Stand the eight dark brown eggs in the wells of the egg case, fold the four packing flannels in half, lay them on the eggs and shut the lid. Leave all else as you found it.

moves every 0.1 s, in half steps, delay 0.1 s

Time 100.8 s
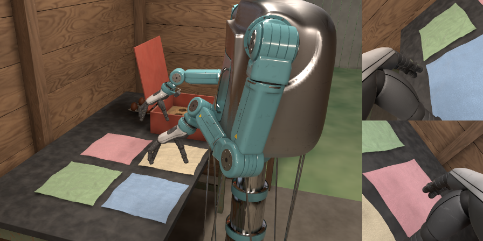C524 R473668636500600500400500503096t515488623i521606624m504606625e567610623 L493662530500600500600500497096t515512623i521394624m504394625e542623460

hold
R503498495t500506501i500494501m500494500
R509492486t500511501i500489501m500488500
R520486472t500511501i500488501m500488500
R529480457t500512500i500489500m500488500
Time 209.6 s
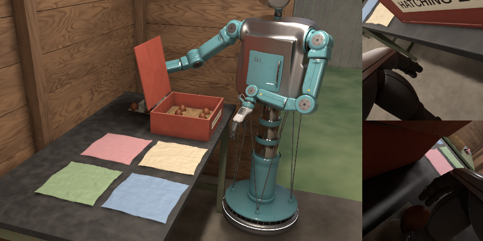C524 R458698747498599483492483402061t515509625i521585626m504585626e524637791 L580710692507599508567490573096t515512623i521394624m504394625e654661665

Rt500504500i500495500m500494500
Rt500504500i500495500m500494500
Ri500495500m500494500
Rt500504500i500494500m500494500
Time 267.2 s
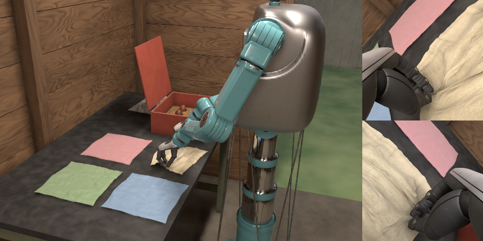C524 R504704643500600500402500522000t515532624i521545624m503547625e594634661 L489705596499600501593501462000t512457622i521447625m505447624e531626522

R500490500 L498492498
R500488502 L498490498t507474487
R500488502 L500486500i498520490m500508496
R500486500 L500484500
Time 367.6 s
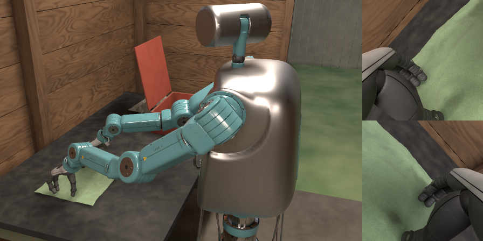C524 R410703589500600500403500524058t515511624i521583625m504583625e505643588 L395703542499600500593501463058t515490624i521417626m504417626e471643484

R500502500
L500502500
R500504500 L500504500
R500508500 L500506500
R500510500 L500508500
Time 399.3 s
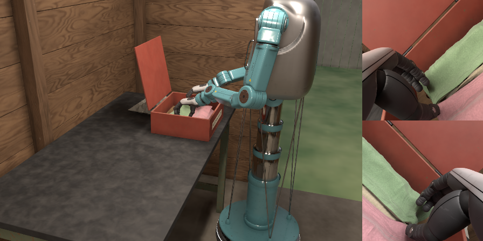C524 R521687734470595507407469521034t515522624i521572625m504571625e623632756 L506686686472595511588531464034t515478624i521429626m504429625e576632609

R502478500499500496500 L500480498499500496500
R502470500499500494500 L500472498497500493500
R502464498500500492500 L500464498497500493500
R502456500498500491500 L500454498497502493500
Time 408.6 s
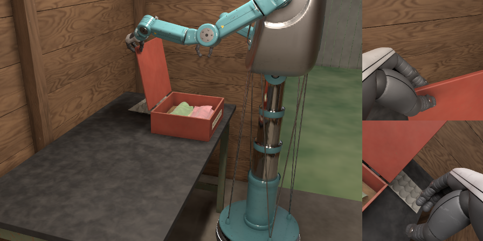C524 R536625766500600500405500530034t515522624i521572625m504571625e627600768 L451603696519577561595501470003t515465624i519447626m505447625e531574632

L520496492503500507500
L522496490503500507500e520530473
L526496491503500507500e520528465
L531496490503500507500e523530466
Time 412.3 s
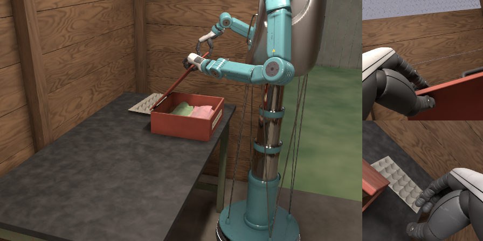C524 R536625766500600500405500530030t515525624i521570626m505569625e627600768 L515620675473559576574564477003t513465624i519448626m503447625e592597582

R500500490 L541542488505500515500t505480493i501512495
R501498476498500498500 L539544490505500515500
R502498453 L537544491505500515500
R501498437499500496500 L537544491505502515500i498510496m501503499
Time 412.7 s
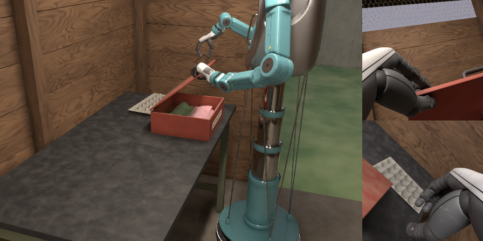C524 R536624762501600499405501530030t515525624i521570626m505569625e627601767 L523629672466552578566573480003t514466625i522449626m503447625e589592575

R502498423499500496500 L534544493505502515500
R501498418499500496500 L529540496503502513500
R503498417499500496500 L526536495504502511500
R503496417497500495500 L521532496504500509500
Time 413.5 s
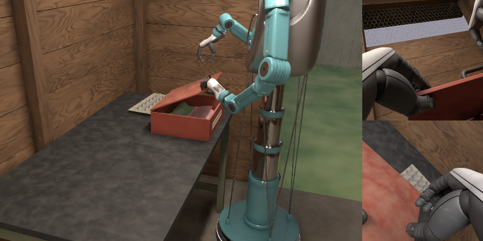C524 R536624728507600498405507530030t515525624i521570626m505569625e617605751 L532644670458542580553583484003t513466624i521449626m504446626e588596581

R498508442497500495500e463492500
R497510446499500496500e471496484
R495512448499500496500
R494512450
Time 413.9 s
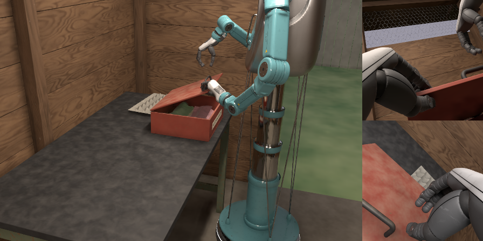C524 R536626715510599497405511530030t515525624i521570626m505569625e609603750 L533644669458541581552584484003t514466624i521448626m504446626e588597582

R495512454498500498500
R495510456498500498500
R496508469498500498500
R498506479 Lt507479492m500504497
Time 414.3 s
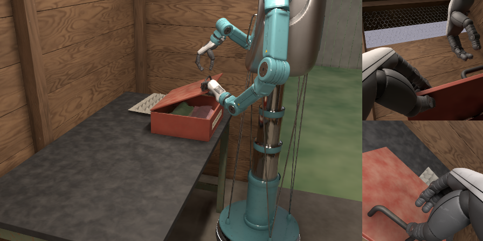C524 R534628705513599496406513531030t515525624i521570626m505569625e606603743 L533644669458541581552584484003t514466624i521448626m504446626e588597582

hold
hold
R502500500
hold
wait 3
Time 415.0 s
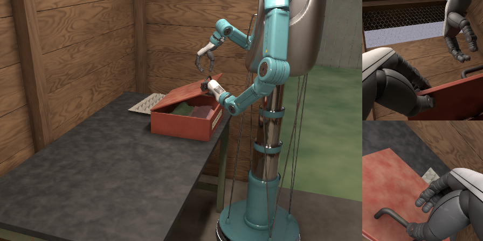C524 R534629703513599496406514530030t515525624i521570626m505569625e605603740 L533645669458541581552584484003t514465624i521448626m504446625e588597582

R504498501
hold
R504500501
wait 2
R502502500
R502508500
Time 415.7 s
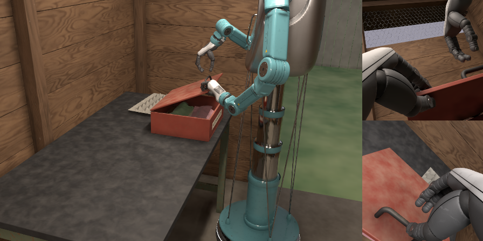C524 R534629704513599496406514530030t515525624i521570626m505569625e606603741 L533645669458541581552584484003t514465624i521448626m504446625e588597582

R504514501
R506520499 Lt508479492m500504499
R506524499
R506526499
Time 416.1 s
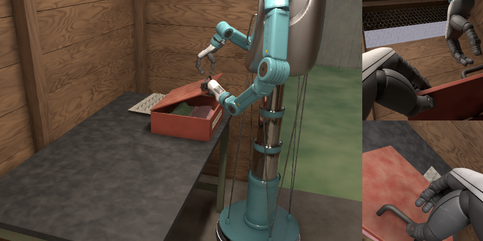C524 R535632704513599496406514531030t515525624i521570626m505569625e607604741 L533645669458541581552584484003t514465624i521448626m504446625e588597582

R506526499
R506526499
R506524499
R506522499
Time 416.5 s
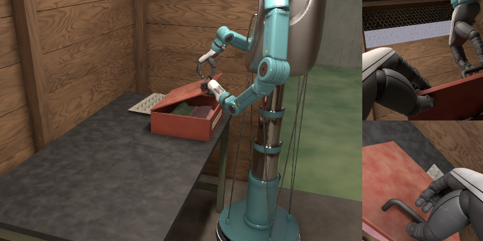C524 R536638703513599496406514530030t515525624i521570626m505569625e610605741 L533645669458541581552584484003t514465624i521448626m503446626e588596582

R504516499
R504510501
R502504500 L501498504
hold
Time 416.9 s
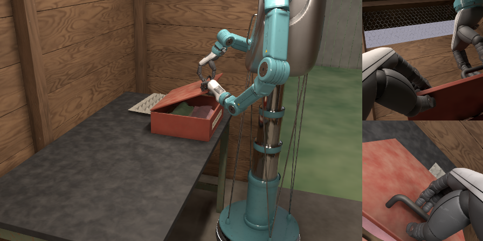C524 R537641703513599496406514530030t515525624i521570626m505569625e611605741 L533645669458541581552584484003t514465624i521448626m503446626e588596582

hold
Rt500502500i500496499m500498500
Rt500504500i500494499m500495500
Ri500494500
Rt500503500m500495500
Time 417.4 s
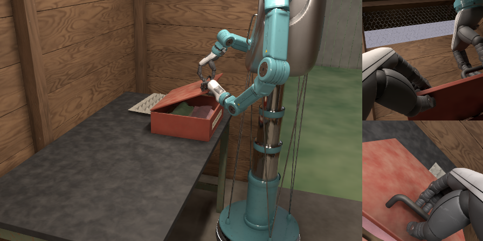C524 R537641703513599496406514530024t515527624i521565625m505566625e611605741 L533645669458541581552584484003t514465624i521448626m503446626e588597582

Rt500503500i500496500m500495500
Rt500503500i500495500m500495500
Rt500503500i500495500m500495500
Rt500503500i500495500m500495500
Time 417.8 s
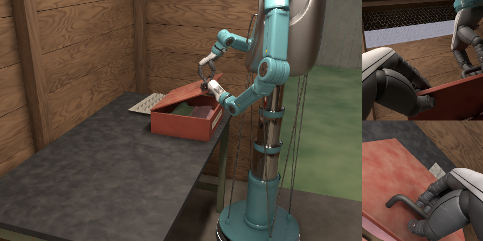C524 R537641703513599496406514530015t515530624i521560625m505560625e611605741 L533645669458541581552584484003t514465624i521448626m503446626e588597582

Rt500503500i500495500m500495500
Rt500504500i500495500m500495500
Rt500504500i500495500m500495500
Rt500504500i500495500m500495500
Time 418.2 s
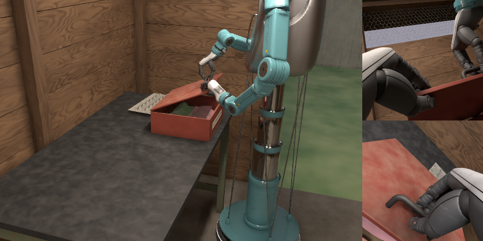C524 R537641703513599496406514530005t515534624i521555626m505554625e611605741 L533645669458541581552584484003t514465624i521448626m503446626e588597582

Rt500504501i500499500
Rt500504500
Rt500505500m500500499
Rt500504499i499494498m500498499
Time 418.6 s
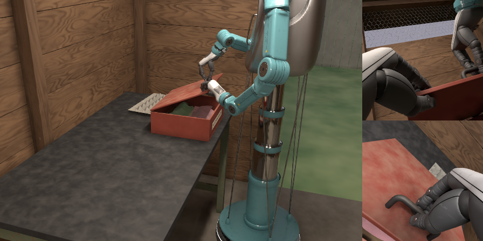C524 R537641703513599496406514531000t516538625i522554626m505551626e611605741 L533645669458541581552584484003t514465624i521448626m503446626e588597582

Rt501512496i499488496m500495498
Rt502519492i498483493m500491496
Rt502522490i498482492m500491495
Ri498482492 Lt506484494i500508497m501503498
Ri499482492m501493497 Lt502494498i500503499m500501499
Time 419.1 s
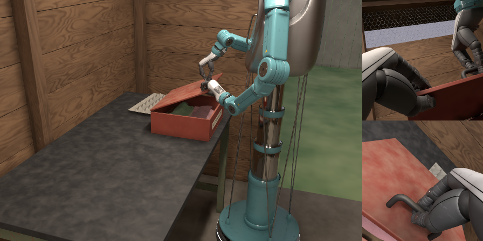C524 R537641703513599496406514530000t515542624i520552626m504549625e611605741 L533644669458541581552584484003t514465624i521448626m503446626e588597582

Rm501494497 Lt500501500i500499500m500499500
Lt500501500
Lt500502500i499498500m500498500
Lt500502500i499498500m500497500
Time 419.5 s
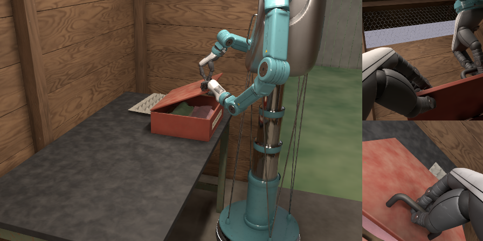C524 R537641703513599496406514531000t516542623i522552626m504548625e611605741 L533644670458541581552584484007t514467625i521447626m503445626e588596582

Lt501505500i500491500m500493500
Lt501509500i500486499m500489500
Lt501510500i500485499m500488500
Lt500506500
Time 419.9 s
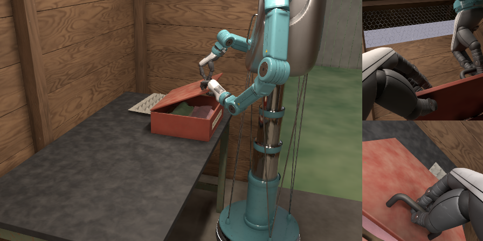C524 R537641703513599496406514531000t516542623i522552626m504548625e611605741 L533644670459542581552584484018t515472625i521439626m503438626e588597582

Lt500501500i500496500m501496500
hold
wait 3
L503498496
L506496491
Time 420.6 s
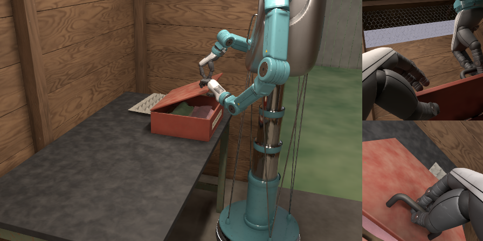C524 R537641703513599496406514531000t516542623i522552626m504548625e611605741 L533644670458542581552584484032t515477625i521430625m504430626e588597582

L509492486
L510490480
L512488474
L514486474
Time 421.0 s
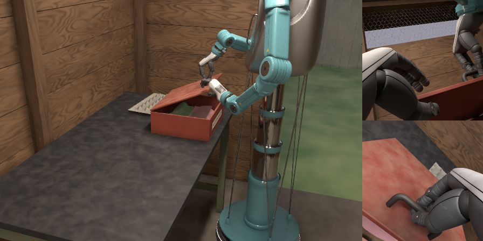C524 R537641703513599496406514531000t516542623i522552626m504548625e611605741 L535643667458542581552584484032t515477625i521430625m504430626e589595579

Ri497481492 L516486473498500500500
L512484472498498498500
L509482467497496495500
R502498500 L506478462493494492500
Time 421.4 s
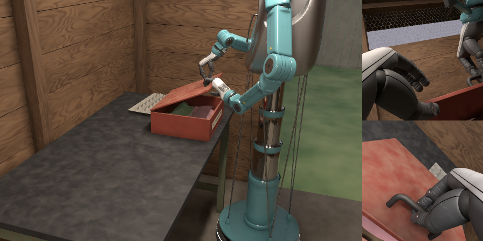C524 R537641703513599496406514531000t516542623i521553626m504548625e611605741 L537640661458543580553583483032t515477625i521430625m504430626e591591574

R504502501 L500474459490492490500
R506506499 L497472456489490485500
R511512498502500502500 L497472456489490485500
R513516497501500504500 L498474461488492487500e504452460
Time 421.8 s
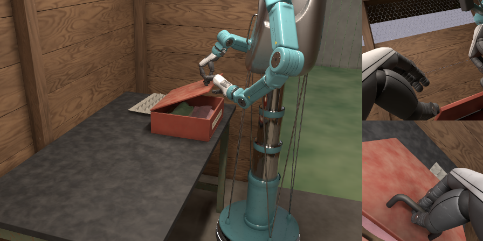C524 R537642703513599496406514531000t515542623i520552626m504548624e612605741 L537635652458551575561577481032t515477625i521430625m504430626e595582565

R517522495503498507500 L498480471490494490500
R519528496503498507500 L498488481493496492500
R519532496503500507500e523502509 L500494492
R519532496502500509500e521502508
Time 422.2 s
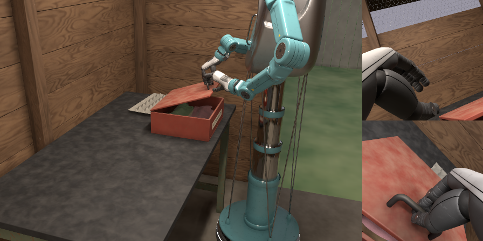C524 R539647702509600497405509530000t515542624i520552626m504548624e616606742 L537631645459560569568570478032t515477625i521430625m504430626e596574558

R517534495502500509500t501520491i499480490m501495497
R517536495502500509500
R517534495503500507500
R515534497503500507500
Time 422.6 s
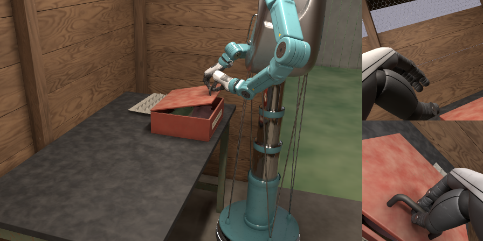C524 R542654701503600499405503531000t515542623i521551625m505548624e620607743 L537631645459560569568570479032t515477625i521430625m504430626e596574558

R513532497503498507500
R513530497503498507500
R511526498503500507500
R509524498501500506500
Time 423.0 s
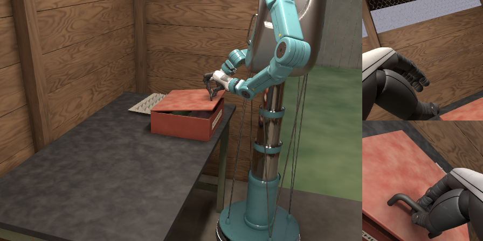C524 R545661701498600500405498531000t515542623i521551625m505548624e624607742 L537631645459560569568570479032t515477625i521430625m504430626e596574558

R509522498501500504500
R509520498501498504500
R506516499
R506514499502500502500
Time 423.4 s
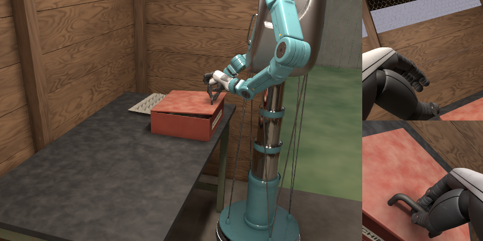C524 R545666700494600501405494531000t515542623i521551625m505548624e625607742 L537631645459560569568570479032t515477625i521430625m504430626e596574558

R504510499
R504508499502500502500
R504508499
R504506499
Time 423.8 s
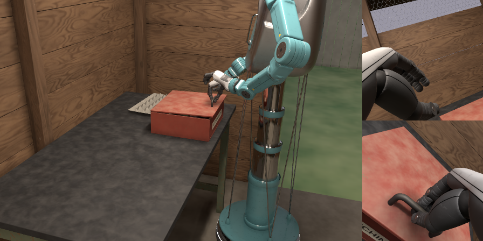C524 R546669700492600502405492531000t515542623i521551625m505548624e626607741 L537631645459560569568570479032t515477625i521430625m504430626e596574558

R504504501
R504504501
hold
hold
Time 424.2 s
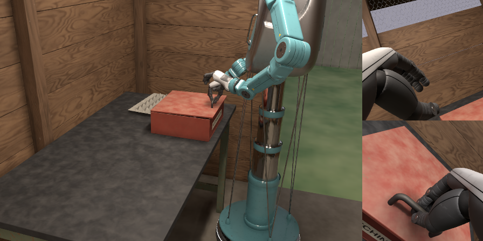C524 R546670700492600502405492531000t515542623i521551625m505548624e626607741 L537631645459560569568570479032t515477625i521430625m504430626e596574558

hold
R502500500
R502502500
R502504500
R502506500
R502508500
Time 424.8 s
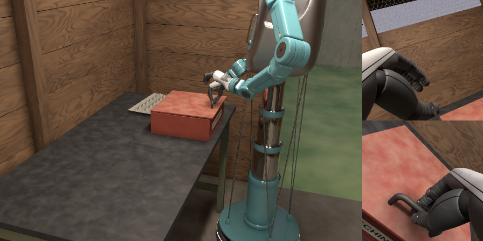C524 R546671700492600502405492531000t515542623i521551625m505548624e626607741 L537631645459560569568570479032t515477625i521430625m504430626e596574558

R502508500
R502506500
R502506500t503520491i498483492m500495497
hold
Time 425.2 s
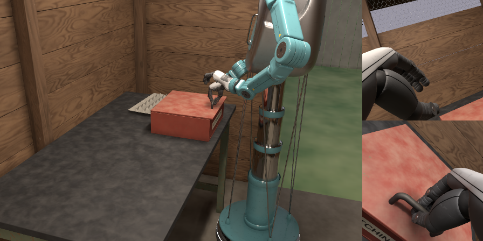C524 R546672700492600502405492531000t515543623i521550625m505547624e626607740 L537631645459560569568570479032t515477625i521430625m504430626e596574558

hold
hold
Rt501510497i500491497m500498499e496500507 Lt500505500i501495500m500495500
R502498500t500499500i500499500m500499500 Lt500510500i501490500m500490500
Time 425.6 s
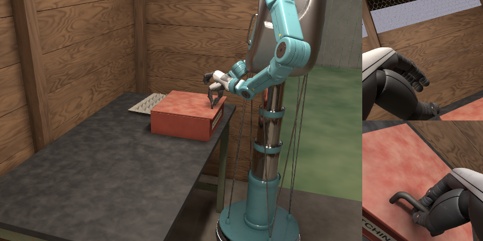C524 R546672700492600502405492531000t515543623i520551625m505547624e626607740 L537631645459560569568570479032t515477625i521430625m504430626e596574558

R502496500i500501500m500501500 Lt500515500i500485500m500485500
Rt500498500i499501499m500502500 Lt500518500i500483500m500483500
R500496498t500498500i500502500m500503500 Lt500519500i500482500m500482500
R500496500t500497500i500502499m500503500 Lt500518499i500485500m500482499
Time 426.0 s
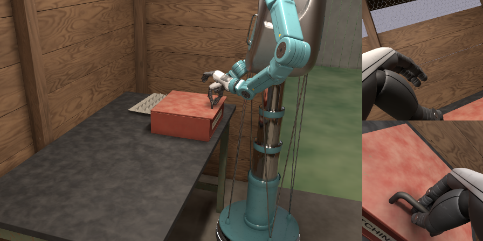C524 R546672700492600502405492531000t515541623i521553626m505548624e625607741 L537631645459560569568570479060t515490625i521415626m504415626e596574558

Rt500490500i500510500m500508499 Lt501516498i500485498m500484499
Rt500485501i500515500m500513500 Li500491499
Rt500480501i500518500m500518501 Li500495499m500495500
Rt500479501i500518500m500519502 Lt500501500
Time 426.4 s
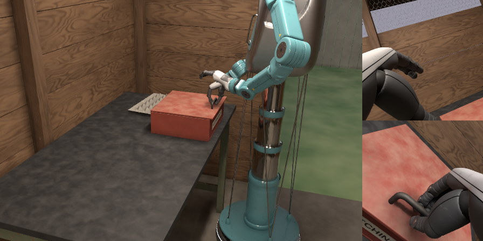C524 R546671700492600502405492531011t515533624i521562625m505556623e625607741 L537631645459560569568570479096t515511623i521396624m504395625e596574558

R500498500t500480501i500518500m500519502
Rt500480500i500518500m500519501
R500494500t500481500i500518500m500521501
R500488500t500484500i500517500m500522500
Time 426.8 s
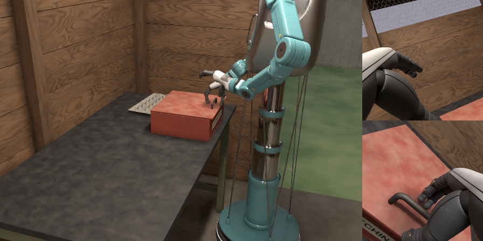C524 R546671700492600502405492531059t515508625i521584626m505580626e625607741 L537631645459560569568570479096t515512623i521394624m504393625e596574558

R502476498t500485498i500516498m500520499
R502468498t500491498
R502462498
R504460501
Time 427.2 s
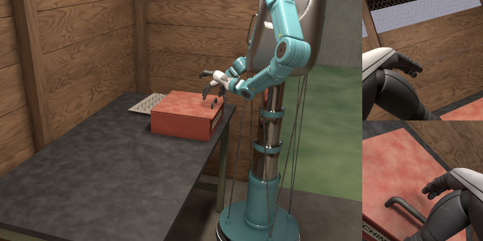C524 R547667700492600502405492531096t515489623i521604624m505604625e626607742 L537631645459560569568570479096t515512623i521394624m504393625e596574558

R508458510
R512454521500500502500
R517450534e520494539
R523448548502500502500e522490550
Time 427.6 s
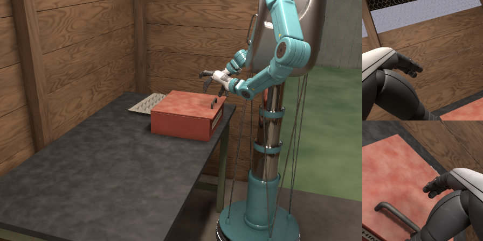C524 R548657702492600502405491531096t515488623i521606624m505606625e629607745 L537631645459560569568570479096t515512623i521394624m504393625e596574558

R525446554502500502500
R527444559502500502500
R529444557502500502500
R527446557502500502500
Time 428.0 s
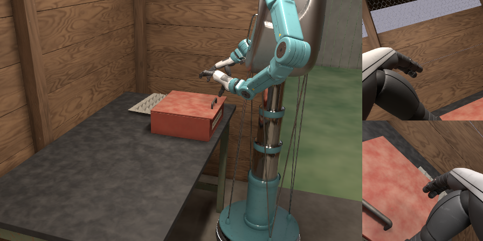C524 R554645713490599503405489530096t515488623i521606624m505606625e635604756 L537631645459560569568570479096t515512623i521394624m504393625e596574558

R525448554502500502500
R524452552502500502500e520474551
R519464539502500502500
R511476525
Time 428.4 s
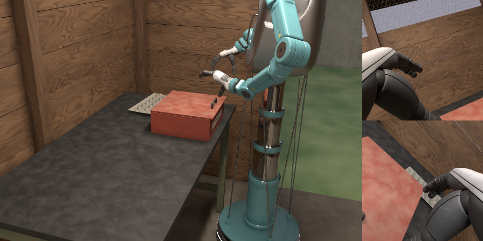C524 R559634725487599503406487530096t515488623i521606624m505606625e641599767 L537631645459560569568570479096t515512623i521394624m504393625e596574558

R506488511
hold
hold
hold
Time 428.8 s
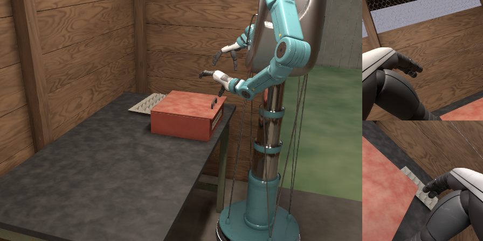C524 R561631728487599504406486530096t515488623i521606624m505606625e642597771 L537631645459560569568570479096t515512623i521394624m504393625e596574558

hold
R498500500
R496502499
hold
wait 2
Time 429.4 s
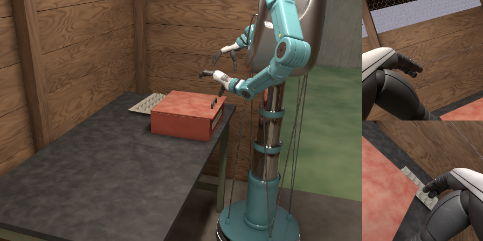C524 R560631728487599504406486530096t515488623i521606624m505606625e642597770 L537631645459560569568570479096t515512623i521394624m504393625e596574558

hold
hold
hold
hold
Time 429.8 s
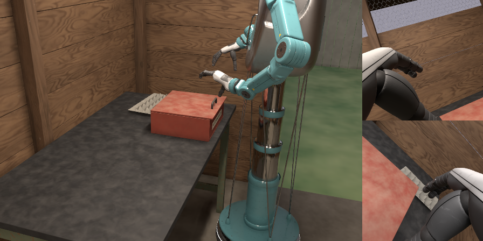C524 R560631728487599504406486530096t515488623i521606624m505606625e642597770 L537631645459560569568570479096t515512623i521394624m504393625e596574558

hold
hold
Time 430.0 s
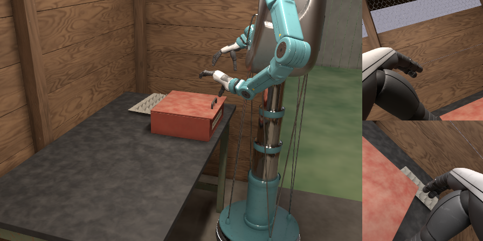C524 R560631728487599504406486530096t515488623i521606624m505606625e642597770 L537631645459560569568570479096t515512623i521394624m504393625e596574558

hold
hold
hold
hold
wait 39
done
